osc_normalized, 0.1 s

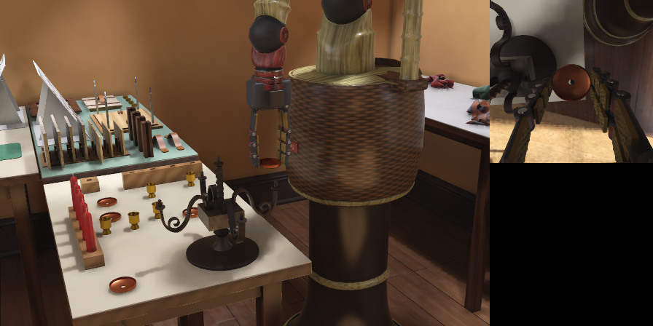R 373 190 971, 0 -1 -100, -100 9 -1, 54. Base. Camera 958 1289 1378, -41 -86 -32, -90 44 -3

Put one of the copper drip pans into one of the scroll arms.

[-0.006, 0.066, -0.008, 0.000, 0.000, 0.000, 0.32, 0.000, 0.000, 0.000]
